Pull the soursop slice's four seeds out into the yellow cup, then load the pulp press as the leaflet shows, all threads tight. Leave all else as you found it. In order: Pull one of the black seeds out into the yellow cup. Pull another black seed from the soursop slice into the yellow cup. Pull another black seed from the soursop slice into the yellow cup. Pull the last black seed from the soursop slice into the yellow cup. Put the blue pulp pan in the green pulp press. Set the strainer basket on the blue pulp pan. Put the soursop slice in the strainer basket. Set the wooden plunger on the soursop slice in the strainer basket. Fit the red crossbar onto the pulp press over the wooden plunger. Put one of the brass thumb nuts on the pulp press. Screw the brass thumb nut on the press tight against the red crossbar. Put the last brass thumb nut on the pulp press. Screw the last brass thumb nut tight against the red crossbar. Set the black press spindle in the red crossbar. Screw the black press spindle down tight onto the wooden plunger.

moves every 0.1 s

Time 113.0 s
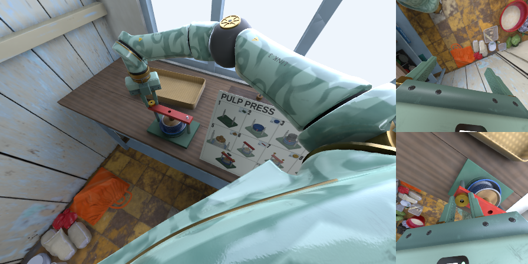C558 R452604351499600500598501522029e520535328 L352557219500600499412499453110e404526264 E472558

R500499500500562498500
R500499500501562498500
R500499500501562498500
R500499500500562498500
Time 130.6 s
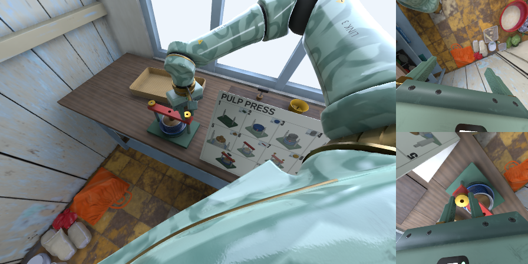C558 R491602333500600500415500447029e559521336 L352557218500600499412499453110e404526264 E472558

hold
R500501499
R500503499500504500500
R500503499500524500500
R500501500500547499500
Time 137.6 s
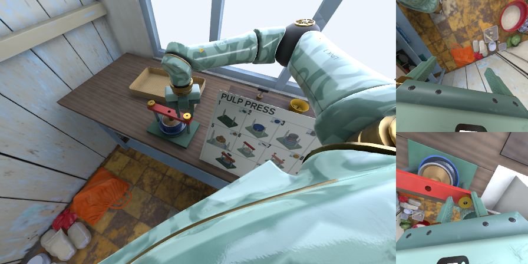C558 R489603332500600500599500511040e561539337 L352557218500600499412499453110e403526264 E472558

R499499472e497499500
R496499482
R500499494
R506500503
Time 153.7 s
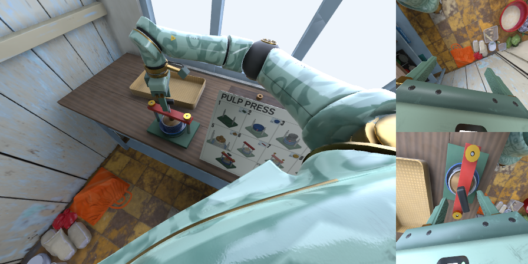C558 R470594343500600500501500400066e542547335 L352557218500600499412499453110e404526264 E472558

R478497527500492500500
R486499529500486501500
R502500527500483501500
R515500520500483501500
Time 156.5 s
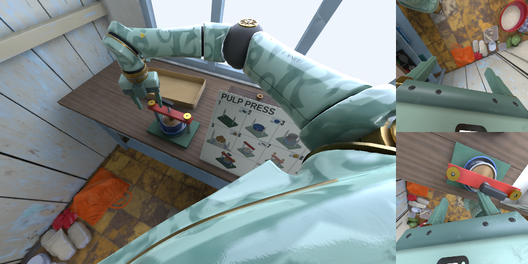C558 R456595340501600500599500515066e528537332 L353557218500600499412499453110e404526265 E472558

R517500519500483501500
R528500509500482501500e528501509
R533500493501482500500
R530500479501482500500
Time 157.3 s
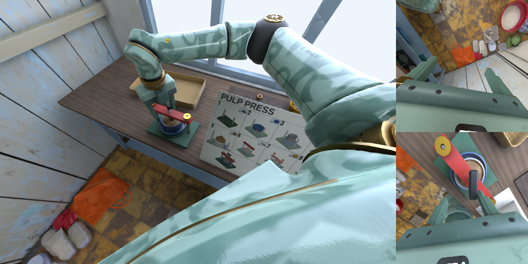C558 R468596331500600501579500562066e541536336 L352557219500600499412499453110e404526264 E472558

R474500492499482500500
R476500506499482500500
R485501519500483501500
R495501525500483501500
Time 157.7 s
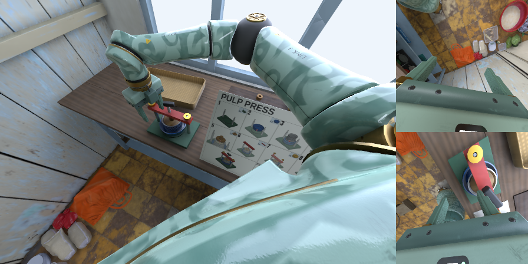C558 R459596332501600500560500580066e532535333 L352558219500600499412499453110e404526265 E472558

R512500524500482501500
R527500518500482500500
R536500506500483500500
R536500492500483500500
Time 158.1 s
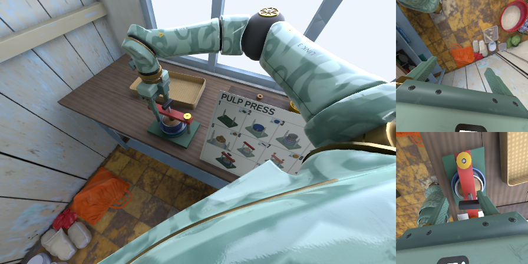C558 R468596339500600500538500593066e541533335 L352558219500600499412499453110e404526264 E472558

R530500479500483500500
R520500470500483500500
R504500470500483499500
R488500475500482499500
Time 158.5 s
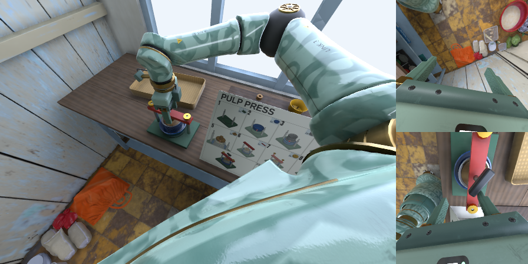C558 R476597329500600500514500599066e548532337 L352557219500600499412499453110e403526264 E472558

R477500487500482500500
R475500499499483500500
R480500514499483500500
R489500525500482500500
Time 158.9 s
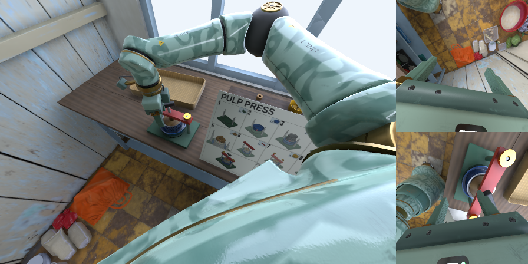C558 R467597328501600500488500599066e539531335 L352558219500600499412499453110e404526265 E472558

R505500529500482501500
R520500527500482501500
R531500518500483500500
R534500508501484500500
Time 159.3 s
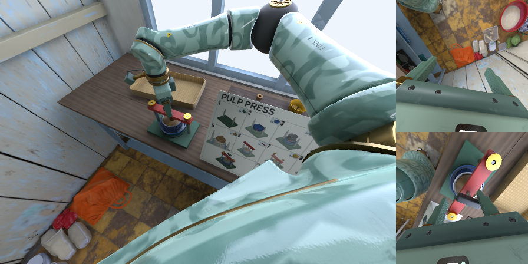C558 R473597338500600500462501593066e545529336 L352558219500600499412499453110e404526264 E472558

R523500502501490500500
hold
R501500499
hold
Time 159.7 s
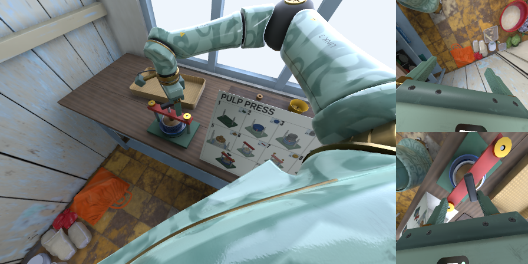C558 R479598339500600500454500589066e550529337 L352558219500600499412499453110e404526264 E472558

R499500500500500500487
R491500503500498500500
R483502506499496500482
R481502506500496500500
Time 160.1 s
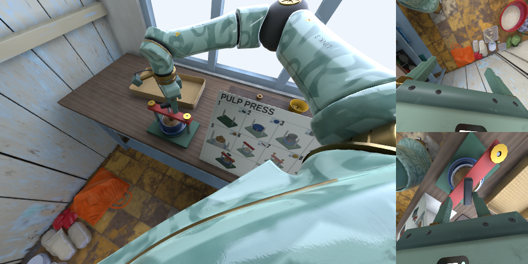C558 R475598340501600500452500588046e546529336 L352557219500600499412499453110e404526264 E472558

R485501504500497501480
R493500502
R498500501500503500474
R500500500500520500500
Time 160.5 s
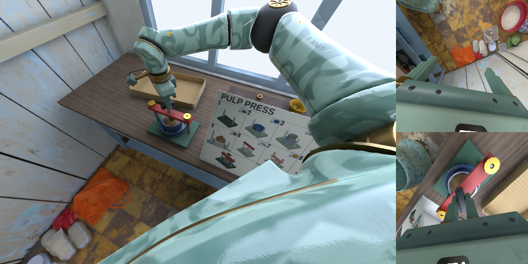C558 R471598342500600500451500587015e543530336 L352557219500600499412499453110e404526264 E472558

R500500500500537500500
R500500500500547500500e502511501
R500500500500549499500
R500500500500550499500
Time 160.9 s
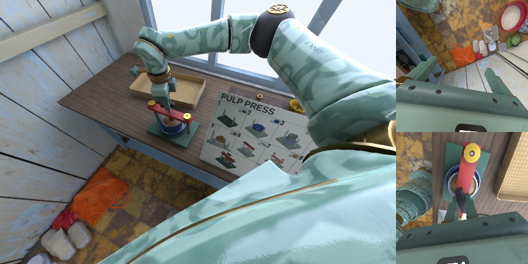C558 R471598342500600500509500600015e543533336 L352557219500600499412499453110e404526264 E472558

R500500501500546499500
R500500501500530499500
R500500501500513499500
hold
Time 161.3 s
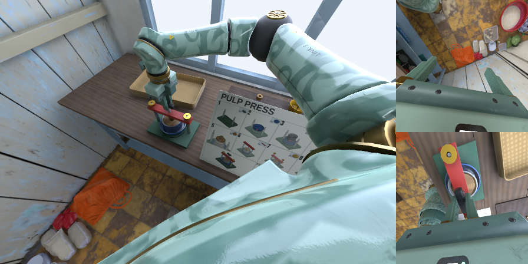C558 R471599342500600500548500588016e544535336 L352557219500600499412499453110e404526265 E472558

hold
R500500501500504500524
hold
hold
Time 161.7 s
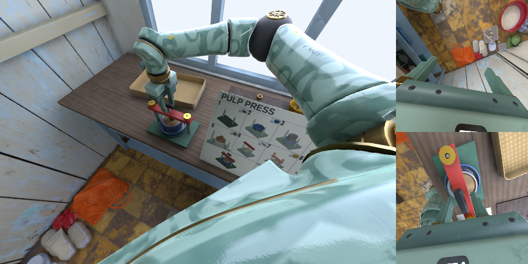C558 R471599342500600500550500587040e544535336 L352557218500600499412499453110e404526264 E472558

hold
hold
hold
R500489499
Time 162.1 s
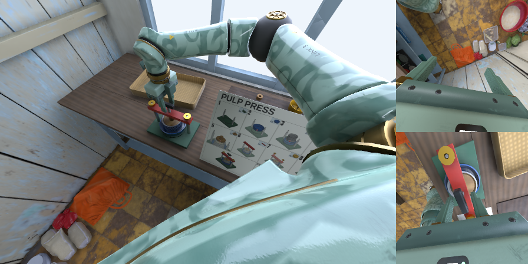C558 R471598342500600500551500586040e544535336 L352557219500600499412499453110e404526264 E472558

R501478500500500500509
R504469503
R509467506500500500515
R516470513
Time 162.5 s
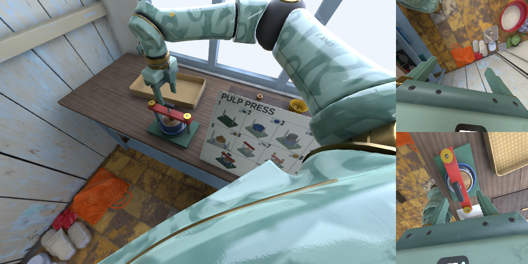C558 R474586344500600500551500586064e546528336 L352557219500600499412499453110e404526264 E472558

R523474519500500500506
R526478522
R526480522
R522484518
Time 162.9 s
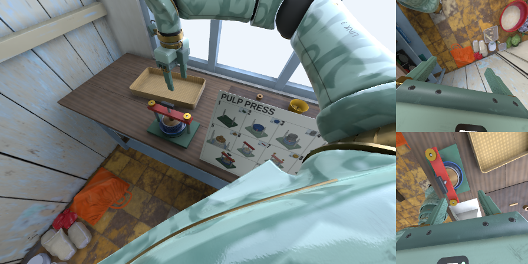C558 R484577353500600500551500586070e554522336 L352557219500600499412499453110e404526264 E472558

R516489513
R508494507
hold
hold
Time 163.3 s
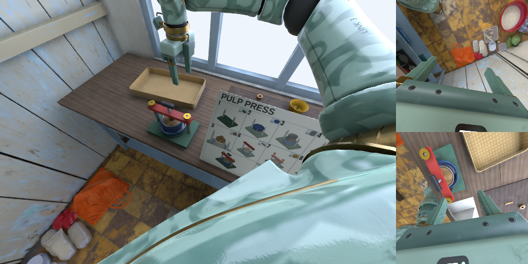C558 R487575356500600500551500586070e558521336 L352557219500600499412499453110e404526264 E472558

hold
hold
hold
hold
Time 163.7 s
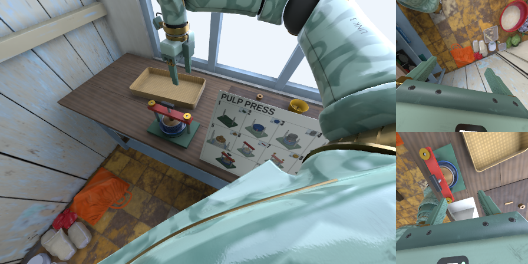C558 R487575356500600500551500586070e557521336 L352557219500600499412499453110e404526264 E472558

hold
hold
hold
hold
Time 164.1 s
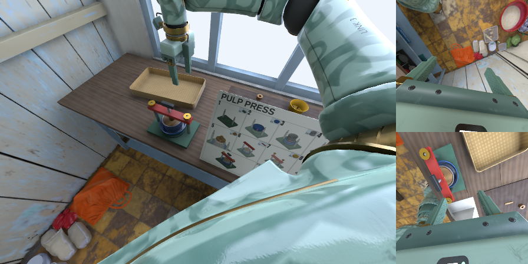C558 R487575356500600500551500586070e557521336 L352557219500600499412499453110e404526264 E472558

done
